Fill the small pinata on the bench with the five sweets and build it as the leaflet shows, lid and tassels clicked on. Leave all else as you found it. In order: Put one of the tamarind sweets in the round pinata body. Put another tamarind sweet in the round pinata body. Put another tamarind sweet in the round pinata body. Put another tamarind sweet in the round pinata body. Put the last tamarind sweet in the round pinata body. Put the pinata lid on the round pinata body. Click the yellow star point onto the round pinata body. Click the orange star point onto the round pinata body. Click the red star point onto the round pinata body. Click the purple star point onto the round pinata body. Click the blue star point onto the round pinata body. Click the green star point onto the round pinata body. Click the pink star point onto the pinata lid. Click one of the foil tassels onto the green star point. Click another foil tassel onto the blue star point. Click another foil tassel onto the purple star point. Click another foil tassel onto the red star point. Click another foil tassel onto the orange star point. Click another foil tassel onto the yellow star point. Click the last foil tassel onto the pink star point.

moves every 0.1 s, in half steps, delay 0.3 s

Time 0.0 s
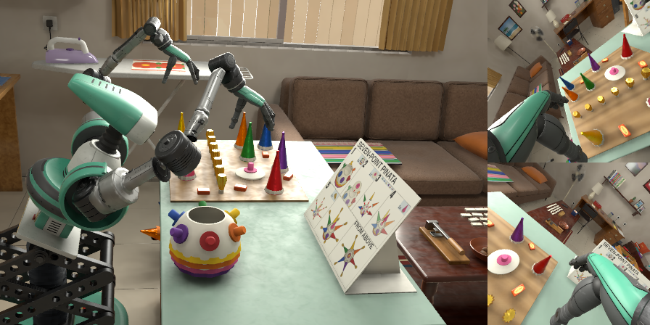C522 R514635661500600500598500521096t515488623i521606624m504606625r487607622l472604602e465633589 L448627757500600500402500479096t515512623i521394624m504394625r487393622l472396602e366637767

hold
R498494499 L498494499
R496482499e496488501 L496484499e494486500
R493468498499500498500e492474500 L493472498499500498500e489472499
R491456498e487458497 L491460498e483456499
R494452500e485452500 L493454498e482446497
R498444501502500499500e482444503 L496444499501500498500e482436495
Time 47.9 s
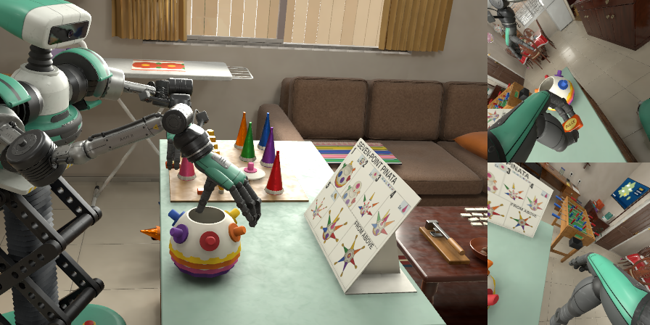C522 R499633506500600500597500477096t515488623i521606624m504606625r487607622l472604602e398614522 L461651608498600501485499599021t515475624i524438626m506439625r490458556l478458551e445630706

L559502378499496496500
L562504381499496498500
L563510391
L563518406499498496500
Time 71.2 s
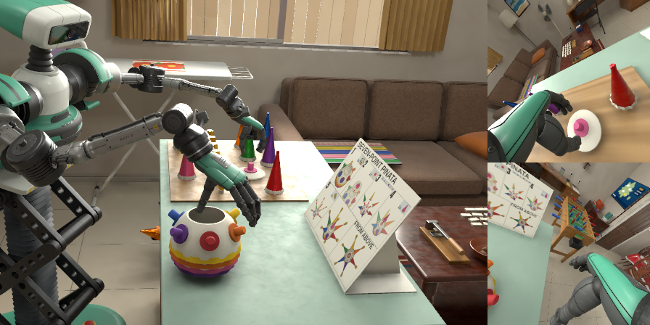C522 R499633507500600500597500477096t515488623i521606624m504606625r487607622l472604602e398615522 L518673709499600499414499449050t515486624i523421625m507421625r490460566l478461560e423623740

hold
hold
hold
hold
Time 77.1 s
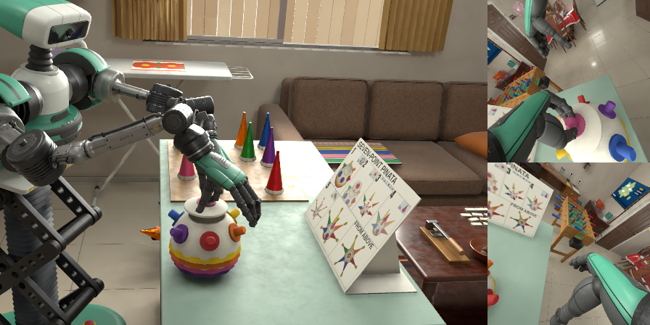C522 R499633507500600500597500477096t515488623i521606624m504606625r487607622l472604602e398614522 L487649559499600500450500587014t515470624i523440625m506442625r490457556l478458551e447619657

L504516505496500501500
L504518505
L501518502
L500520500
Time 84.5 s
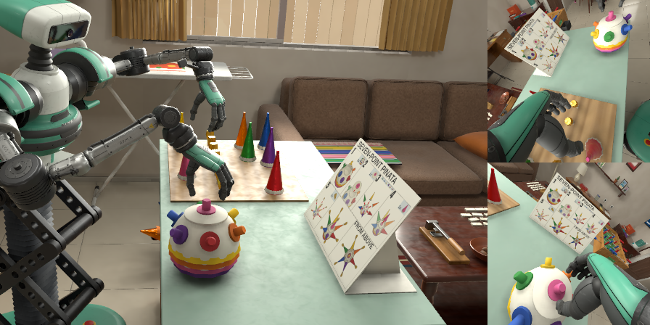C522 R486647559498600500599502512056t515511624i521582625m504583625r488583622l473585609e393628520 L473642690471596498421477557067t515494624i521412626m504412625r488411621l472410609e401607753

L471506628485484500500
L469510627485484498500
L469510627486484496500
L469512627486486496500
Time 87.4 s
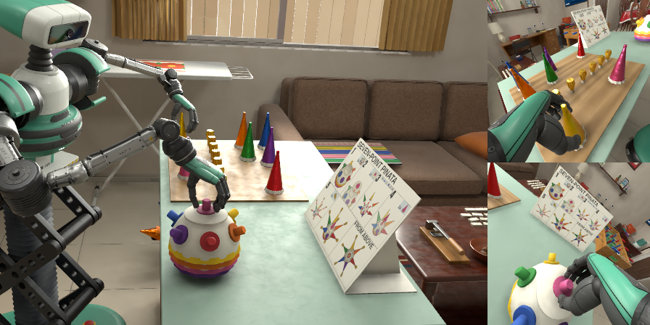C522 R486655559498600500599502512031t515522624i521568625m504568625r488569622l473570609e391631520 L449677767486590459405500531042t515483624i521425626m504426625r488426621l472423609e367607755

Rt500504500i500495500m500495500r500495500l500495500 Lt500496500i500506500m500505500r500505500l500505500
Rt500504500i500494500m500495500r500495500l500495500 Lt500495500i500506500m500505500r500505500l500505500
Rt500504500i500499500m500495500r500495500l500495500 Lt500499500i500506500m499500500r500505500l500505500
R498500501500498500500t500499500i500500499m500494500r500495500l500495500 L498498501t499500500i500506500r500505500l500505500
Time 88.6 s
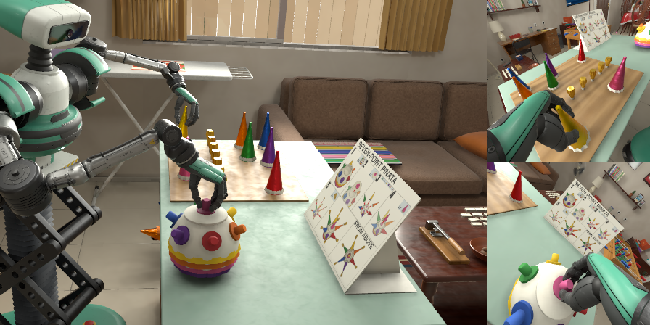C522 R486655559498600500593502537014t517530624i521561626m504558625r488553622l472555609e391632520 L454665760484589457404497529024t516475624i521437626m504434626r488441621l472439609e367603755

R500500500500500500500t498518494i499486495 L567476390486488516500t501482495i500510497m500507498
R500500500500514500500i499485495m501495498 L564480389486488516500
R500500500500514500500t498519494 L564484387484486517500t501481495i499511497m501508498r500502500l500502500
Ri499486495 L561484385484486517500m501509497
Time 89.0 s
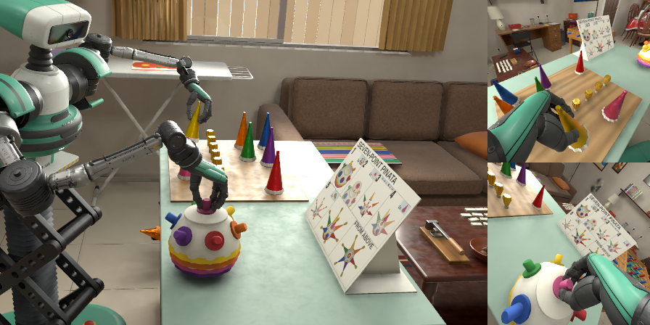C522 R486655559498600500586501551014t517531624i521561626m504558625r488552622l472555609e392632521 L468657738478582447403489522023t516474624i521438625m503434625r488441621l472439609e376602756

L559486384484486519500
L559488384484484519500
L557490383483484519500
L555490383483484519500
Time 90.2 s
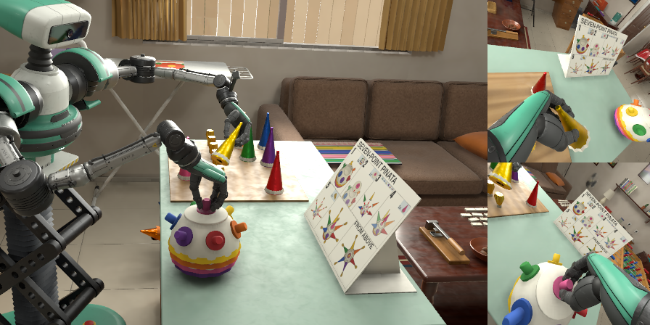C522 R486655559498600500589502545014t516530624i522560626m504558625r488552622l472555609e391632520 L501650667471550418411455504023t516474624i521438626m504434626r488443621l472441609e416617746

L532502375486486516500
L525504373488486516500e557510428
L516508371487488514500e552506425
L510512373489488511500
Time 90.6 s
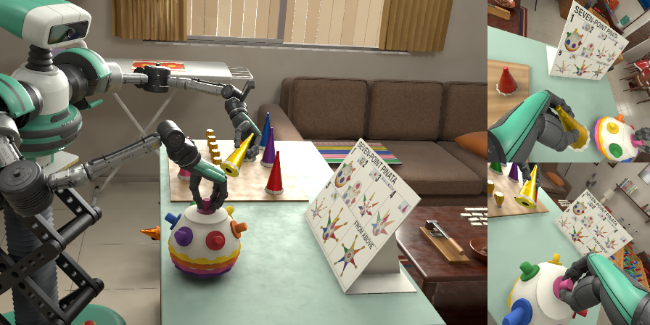C522 R486655559498600500589502545014t516530624i522560626m504558625r488552622l472555609e391632520 L511649637475535410418443501023t516474624i521438626m504434626r488443621l472441609e434622729

L497522385491490511500
L486528404494492508500
L483526438495494505500
L487518468
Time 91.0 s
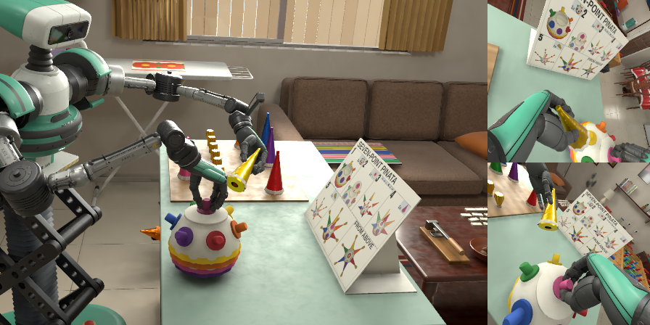C522 R486655559498600500589501545014t516530624i522560626m504558625r488552622l472555609e391632520 L514650610479525405424435500023t516474624i521438626m504434626r488443621l472441609e444625714

L493508490t500484496i500509497m500508497
Lt499487497i500508497m500507497
hold
Li499507498
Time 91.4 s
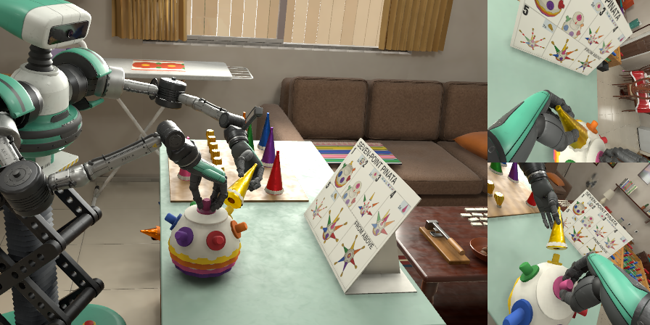C522 R486655559498600500589501545014t516530624i522560626m504558625r488552622l472555609e391632520 L511654599481521404426433500023t516474624i521438626m504434626r488443621l472441609e445626709

hold
hold
hold
hold
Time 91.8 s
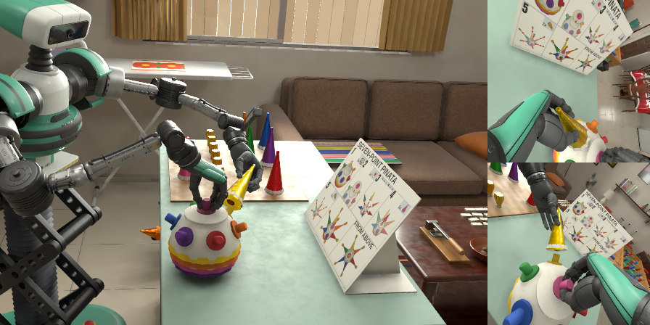C522 R486655559498600500589501545014t516530624i522560626m504558625r488552622l472555609e391632520 L511655599481521404426433500023t515475624i521438625m504435625r488443621l472441609e445626709

hold
L509500493506508500500
L519500484513514503500
L523498479515518502500
L521498480513518503500
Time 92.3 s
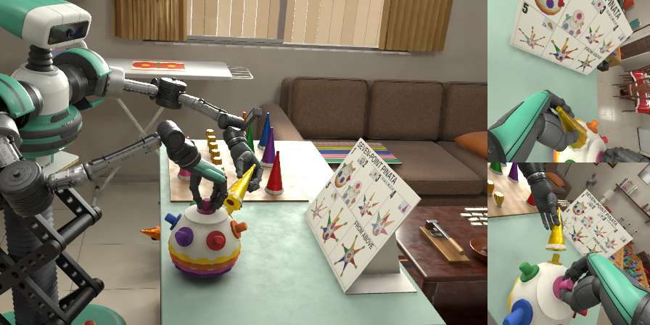C522 R486655559498600500589501545014t516530624i522560626m504558625r488552622l472555609e391632520 L511655599481522404426433500023t515475624i521438625m504435625r488443621l472441609e445626709

L510500485509512502500
L499504490
L493506491
L491508490
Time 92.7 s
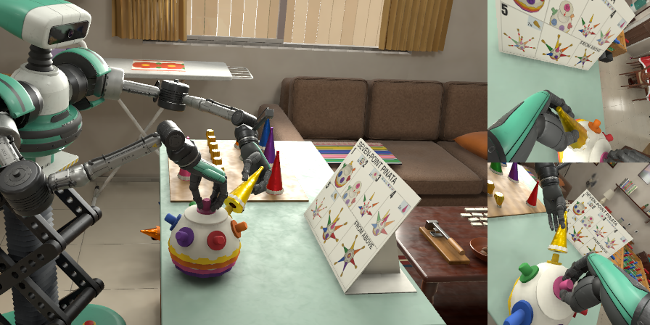C522 R486655559498600500589501545014t515530624i522560626m504558625r488552622l472555609e391632520 L515655595468530410428431503023t515475624i521438625m504435625r488443621l472441609e449625697

L488510487
L487512485t501485496
L484512481t500483495i500509497
L484514481t499481495i500510497m500507498
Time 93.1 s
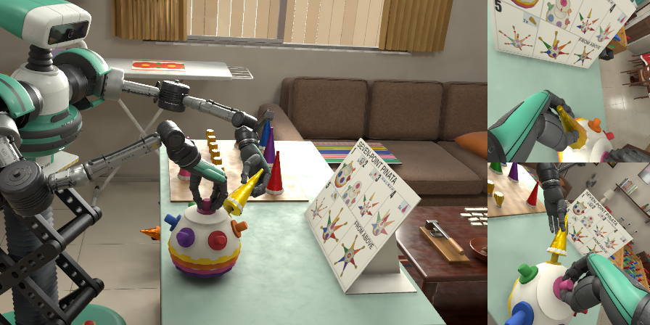C522 R486655559498600500589502545014t515530624i522560626m504558625r488552622l472555609e391632520 L514656593468531410428431502023t516475624i521438625m504435625r488443621l472441609e449625696

L484514480i500511496e501498496
L483516478
R501500504 L484514480t497481495
Rt503521494i499490497m500497499 Lt499480494m501506498
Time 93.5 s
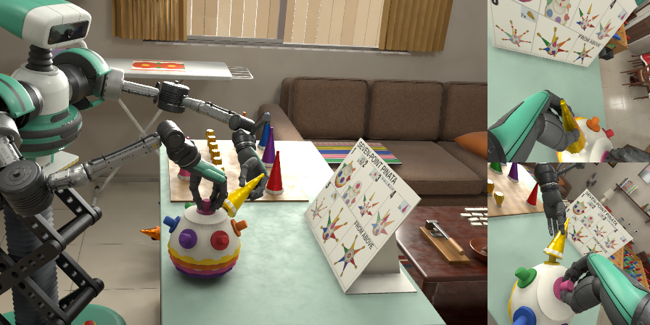C522 R486655559498600500589502545014t513529624i522558625m504558625r488552622l472555609e391632520 L512658591469531410427431502022t518474624i521438626m504435625r488443621l472441609e449626696

hold
hold
L492508488
Rt505523494i499492497 L496504495
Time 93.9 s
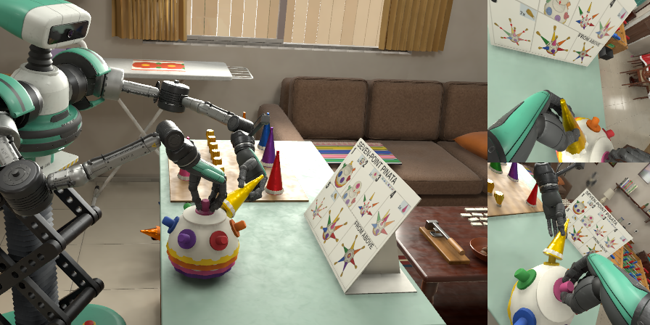C522 R486655559498600500590502545014t512528624i521556625m504557625r488552622l472555609e391632520 L511658590469530410427431502022t519473624i522437625m504435625r488443621l472441609e449625696

L503498503
L509492510
L515486517
Ri499488495m501494497 L519482522t499485496i499511497m500507498
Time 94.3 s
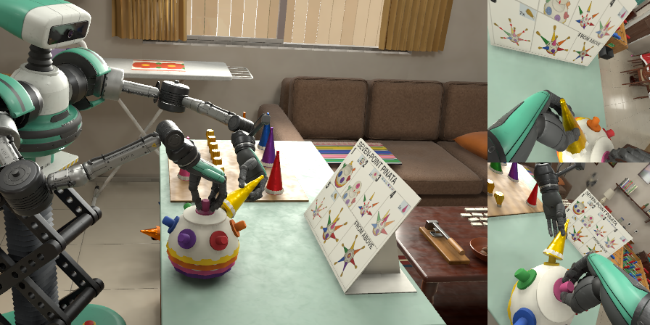C522 R486655559498600500589502545014t513529624i521558626m504558625r488552622l472555609e391632520 L512658591468531410428431502022t519473624i522437626m504434625r488443621l472441609e449625696

L517484522t500488497i499509497m500506498
L513488515
L507494509t500487497i499508498
hold
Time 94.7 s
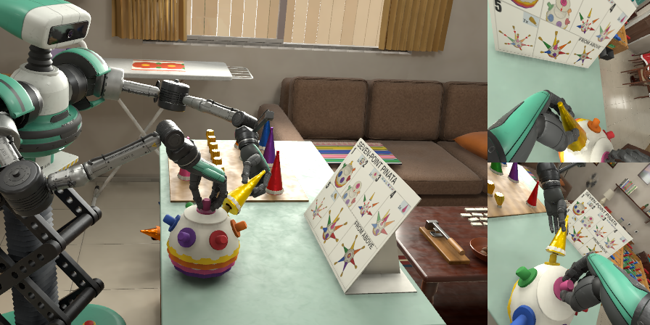C522 R486654559498600500589501545014t514530624i522559626m504559625r488552622l472555609e391632520 L515655594468531411428431502022t517473624i521437625m504434625r488443621l472441609e449624697

hold
Rt505520493m500494498
hold
L493500504499492496500
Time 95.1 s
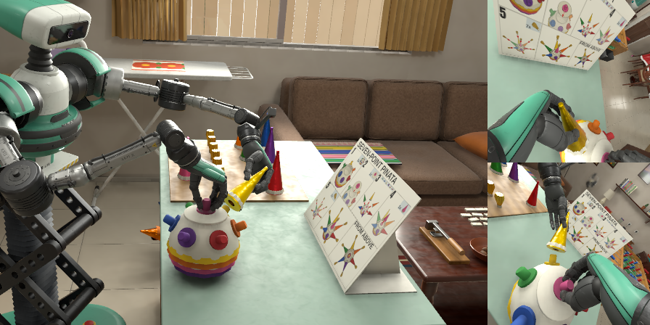C522 R486655559498600500589502545014t514530624i522559626m505559625r488552622l472555609e391632520 L516655596468531410428431502023t517474624i521438626m504435625r488443621l472441609e449624697

L485502506498486492500
L479504508495482491500
L479504508495482491500
L479502508495482491500t501486497m500505499
L481502505496484493500
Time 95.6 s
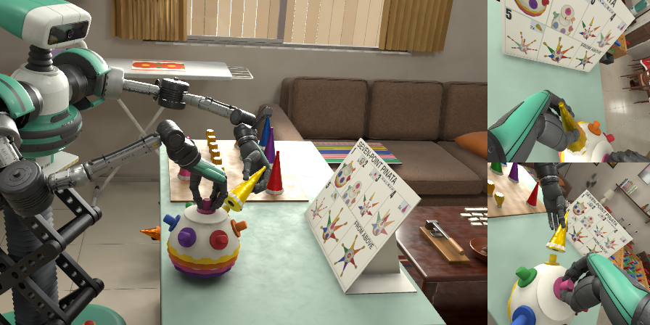C522 R486655559498600500589501545014t514530624i522559626m504559626r488552622l472555609e391632520 L514655596475531408425434498023t517474624i521438626m504435625r488443621l472441609e448624703

L484504500496490495500e495490518
L490506494
L493506490500500500500
L494508487
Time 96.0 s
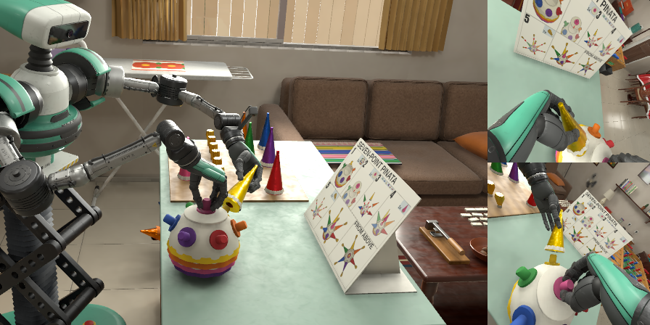C522 R486655559498600500589501545014t514530624i522559626m504559626r488552622l472555609e391632520 L510655598488529405422438491023t517474624i521437626m503435626r488443621l472441609e446622710

L492508486
L491510484
L491512482
L491512484
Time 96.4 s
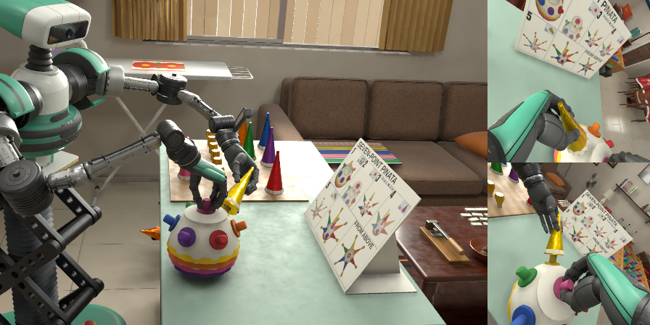C522 R486655559498600500589501545014t515530624i522559626m504559626r488552622l472555609e391632520 L509657595489529405422439490023t517474624i521437626m503435626r488443621l472441609e446623709

L489510484
Rt506520493m500494497 L490508486
L495506491
Lt501484496i500510497m501506498
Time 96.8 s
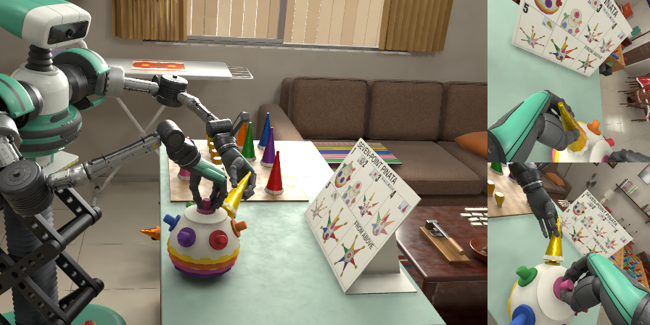C522 R486655559498600500589501545014t515530624i522559626m504559626r488552622l472555609e391632520 L507659592489529405422439490023t517474624i521437626m503435626r488443621l472441609e447623707

Lt501482495
Lt501480494i499512496m501507498
Rt504516496i499491497m500496499 Lt500485496i499509497m500505498
R501502502500502500500t501505499i499497499m500499500 L498506499497500503500t500495499i500503499m500502499
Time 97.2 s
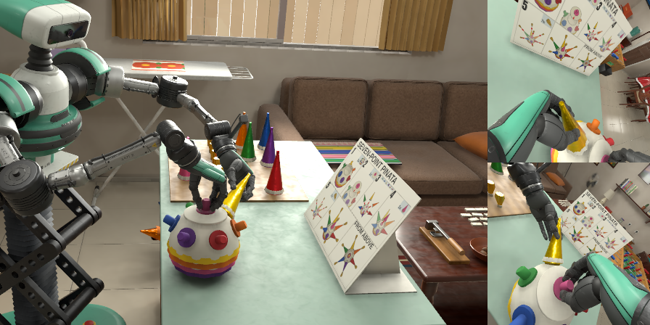C522 R486655559498600500589502545014t515530624i522559626m504558625r488552622l472555609e391632520 L506659591489529405421439490022t519474624i522437626m504435625r488443621l472441609e447624706

R501502502500504500500t500499500i500501500m500501500r500501500l500501500 L501510502495500505500t500501500i500499500m500499500r500499500l500499500
R500502500500510500500t500499500i500502500m500501500r500502500l500502500 L501512504491500507500t500502500i500498500m500498500r500498500l500498500
R502500499500520500500t501499500i500502500m500502500r500503500l500503500 L504512507491500507500t499501500i500498500m500497500r500497500l500497500
R502500499500532500500t501498500i500503500m500503500r500503500l500503500e494494493 L506504515t499501500i500497500m500497500r500497500l500497500
R500498500500542500500t501495500i500507500m500507500r500507500l500507500 L511492530t498504500i500493500m500495500r500493500l500493500
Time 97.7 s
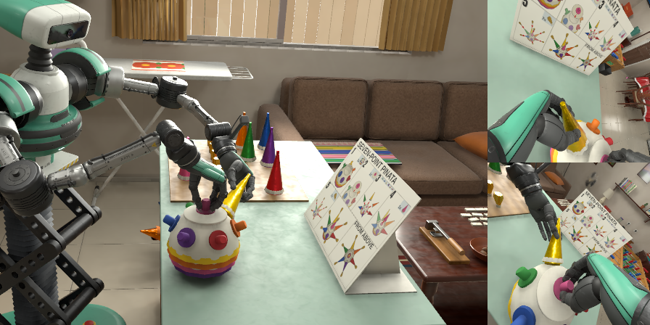C522 R486655560498600500590502543016t514528624i522560626m504559625r488553622l472555609e391632520 L506660591489526404423437492025t520476625i522437626m504434625r488442621l472441609e446625707

R498498499500548500500t501489500i500513500m500512500r500517500l500513500 L517476562502496499500t496509499i500488499m500490500r500483500l500486500e488480541
R500496500499550498500t501486500i500514500m500514500l500518500 L526464592506490500500t496515499i500484499m500486500l500479500
R500496500498548501500t500493500l500515500 L526458615511484501500t497515500i500483500m500484500r500481501l499480500
R499498502498546501500t500499500i499504500r500508500 L520464623515482502500t499509500r500486500l501488500
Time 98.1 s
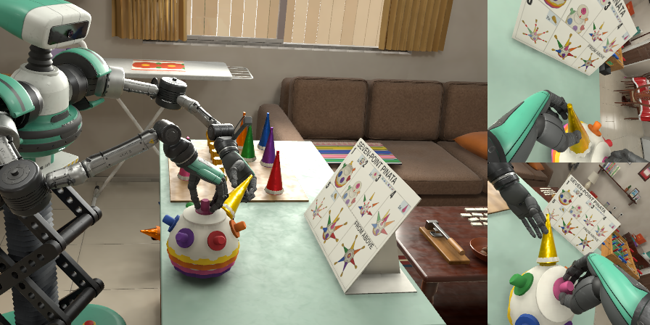C522 R486655559498600500599502515029t515522624i522567626m504566625r488561622l472563609e391631519 L509659598489523403424435493037t518480625i522429626m504428625r488434622l472433610e445625711

R498500501500540500500l500504500 L513470627517478501500i499494500r500489500
R500500500500530500500 L507474629519476501500l501498499e454468567
L501480631519474503500l500497499e449468564
L497484630521474502500
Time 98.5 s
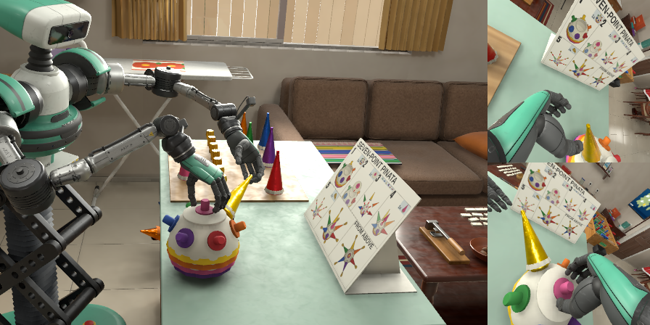C522 R486655559499600500598501482045t515516624i521577626m504576625r488575622l472578609e393631521 L514652623502533405427436476066t515494624i521413626m504413625r488414622l472413610e437619726

R498500499500500500500 L493488631522472504500
L493490631524470504500
L490492629524468504500
L488494630525468501500
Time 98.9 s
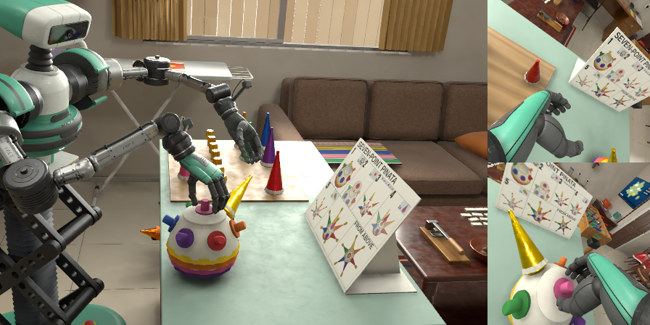C522 R486655559498600500597502476045t515517624i521576626m504576625r488576622l472579609e394631522 L514649650519546413435440454067t515494624i521412625m504412625r488412622l472410609e426613739

L488496630525468501500
L486498628526468503500
L486498628526466503500
L486498628526466503500
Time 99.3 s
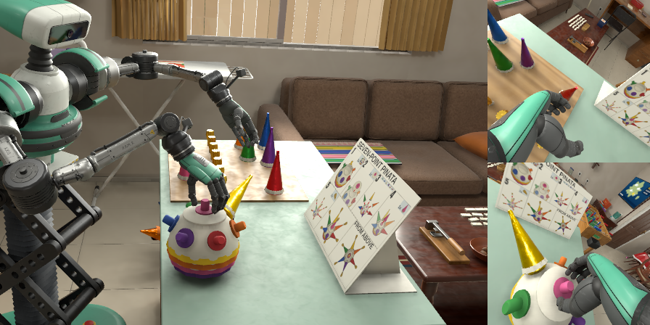C522 R486655559499600500597502476045t515517624i521576626m504576625r488576622l472579609e393631522 L512648678537560429449449430067t515494624i521412625m504412625r488412622l472410609e414611747

L486500628526466503500
L486502628524468504500
L486502628524468504500
L486502628524468504500
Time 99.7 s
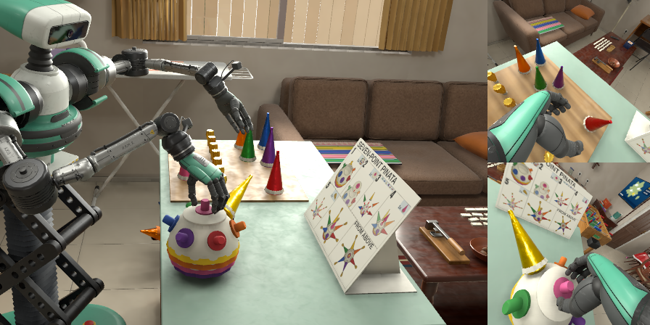C522 R486655559498600500597502476045t515517624i521576626m504576625r488576622l472579609e393631522 L510648706550572451469462413067t515494624i521412625m504412625r488412622l472410609e405610751

L485504627523468502500
L487506626523470502500
L488508628523472502500e485504506
L487508626521474502500e487504506
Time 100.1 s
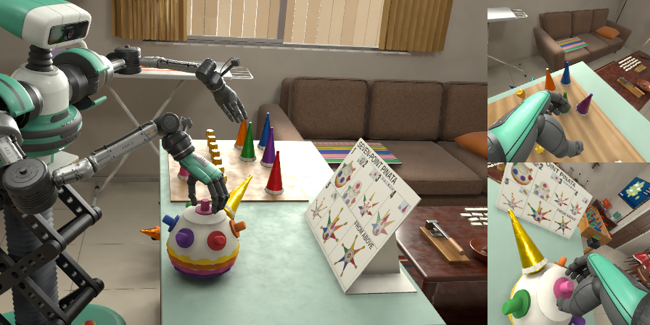C522 R486655559498600500597502476045t515517624i521576626m504576625r488576622l472579609e393631522 L507649730555579473488475404067t515494624i521412625m504412625r488412622l472410609e400610753

L488510628519474501500e489504505
L489512625517476501500e494500502
L492524612515480502500e502502499
L497530592513484501500
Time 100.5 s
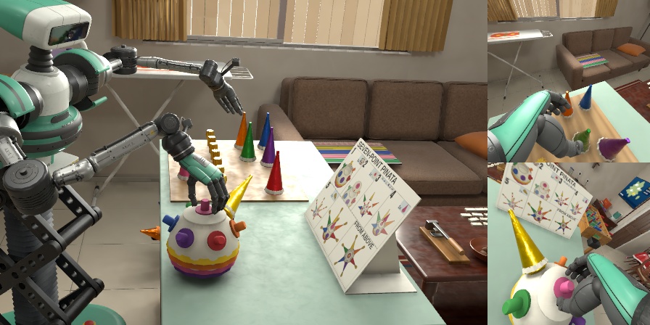C522 R486654559499600500597501476045t515517624i521576626m504576625r488576622l472579609e394631522 L505651761558582499509492401067t515494624i521412625m504412625r488412622l472410609e396610754

L502530553
L507526519
R500498500 L506514500
hold
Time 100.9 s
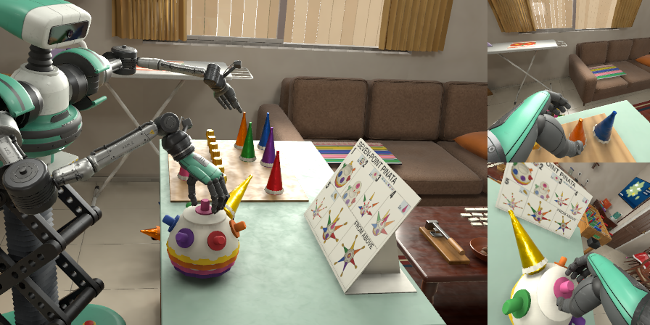C522 R486655559498600500597502476045t515517624i521576626m504576625r488576622l472579609e393631522 L503656780556582512520500402067t515494624i521412625m504412625r488412622l472410609e396610754

hold
hold
R498500499t500506500i500494500m500495500r500495500l500496500 L504518501t500494500i500506500m500505500r500505500l500506500
R495502495500502500500 L511538503
Ri500494500m500495500r500495500l500495500 L516554504m500505500l500506500
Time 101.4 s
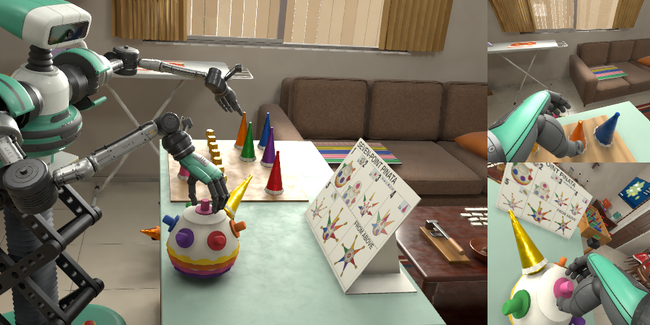C522 R486654559498600500597502476045t515517624i521576626m504576625r488576622l472579609e394631522 L504658780556582512520500402067t515494624i521412625m504412625r488412622l472410609e397611754

Rt499505500i500494500m500495500r500494500l500495500 L518558505t499495500i500505500m500505500r500505500l500506500
Ri500494500m500495500r500494500l500495500 L518558505t499496500i500505500m500505500r500505500l500506500
Rt500504500i500493500m500495500r500494500l500495500 L516554504t500496500i500505500m500505500r500505500l500506500
Rt500504500i500493500m500495500r500494500l500495500 L513544503t500496500i500505500m500505500r500505500l500506500
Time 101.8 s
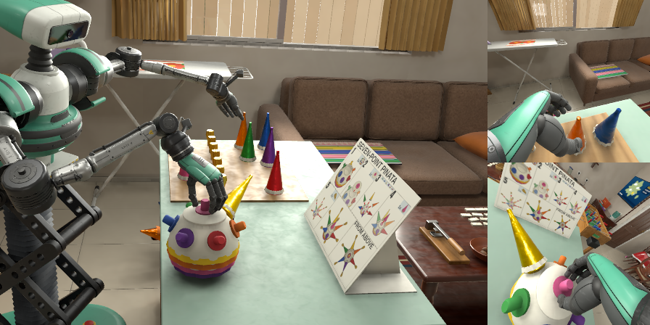C522 R485655558499600500597501475034t516522624i521571626m504572625r488572622l472575609e393631521 L506665781556582512520500402056t516489624i521418625m504417625r488416622l472416609e400611753

Rt500505500i500493500m500495500r500494500l500495500 L509532502t500496500i500505500m500505500r500505500l500506500
Rt500505500i500493500m500495500r500494500l501494500 L504516501t500496500i500505500m500505500r500505500l500506500
Rt500505500i500498499m500495500r500494500l501494500 Lt500496500i500505500m500505500r500505500l500506500
Rt500500499i500499499m500495500r500494500l500494500 Lt500496500i500504500m500505500r500506500l500505500
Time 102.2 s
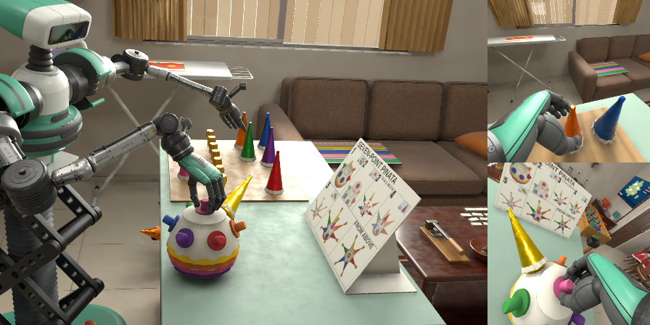C522 R485655559498600500597501475022t515527625i521562626m504565625r488564622l472568609e393631521 L510677782556582512520500402045t515484624i521424625m504424625r488423622l472425609e407614751

Rm500495500r500494500l500495500 Lt500496500i500504500m500505500r500505500l500505500
Rm500494499r500494500l500495500 L500498500t500496500i500504500m500505500r500506500l501505500
Rt501510498i500494498m501499499r500499500l500496500 Lt500496500i500504500m500505500r500506500l501505500
Rt501517496i500491497m501499498 Lt500501500i500504500m500499500r500506500l500505500
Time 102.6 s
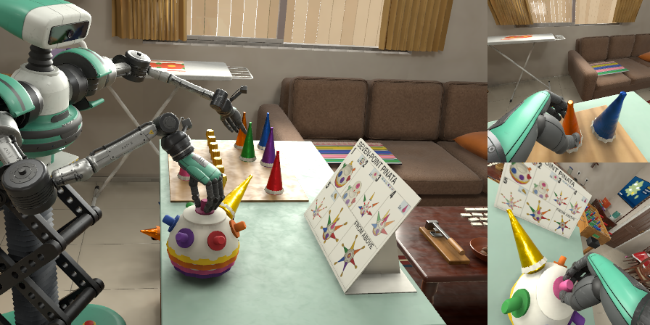C522 R485655559499600500597501475017t515529625i521562626m504560626r488557622l473562609e393631521 L510679782556582512520500402035t515480624i521430625m504429625r488428622l472431609e407614751

Rt501518496 Lt500501500i500504500m500499500r500506500l500505500
R498498501t501515496i499491497m500496498 Li500505500r500506500l500504500
R500498500500498500500 L500498500t500494499i500501499m500502499r500502500l500498500
R500498500500490500500i499490497 L500486500t501489498i500502499m500504499
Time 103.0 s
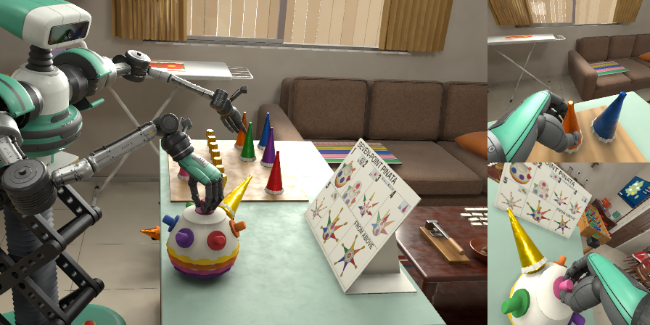C522 R485655558498600500597502475015t515530624i521561626m504559625r488554622l472556609e393631521 L510679782556582512520500402031t515479625i521434625m504432626r488436622l472438609e407614751

R500498500500478500500 L497470497t501487498i500502499
R500498500499464498500 L481444478496504501500i500505499
R499498502502454499500 L465424456490508501500t501489498i500507498m500505499
R498498501502450499500i499489496 L454420432485512500500t501488497i500508497m500506498
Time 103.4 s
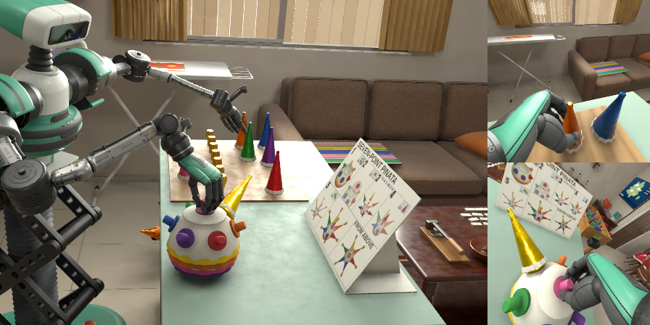C522 R485655559498600500598502480014t515531624i521562626m504559625r488554622l472556609e392631521 L510677782556582512520500402028t515477624i521435625m504432625r488440622l472437609e406614751

R498498501500448500500 L448432411484514500500t501486497i500509498e434488518
R500498500499448498500t499513496 L450446396482516501500t501484496i500509498m501506498e439494513
R502498501499448498500i500489497 L455454390480518502500t501482495i499510497m501507498e453498509
R502498501500452500500 L462460386479520500500e466502505
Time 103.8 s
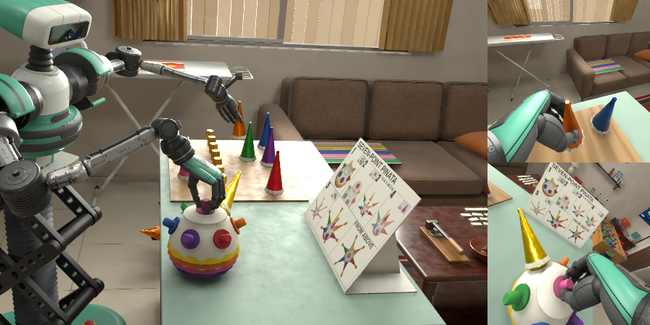C522 R485655559498600500599502513014t517531624i521562626m504559625r488554622l472556609e390632519 L503662771557582503514493401027t515475624i521435625m504432625r488439622l472437609e394610755

R501498502500456500500 L469464380477520500500t502481495i499512497m500508498r500501500l500502500e480498502
R498498501502456499500 L474472378477520500500e496498499
R500498500500456500500t500515496i499489496m501495498 L480474377476520503500e502504501
R502498499500458500500t499513496m501496498 L490472374475522501500
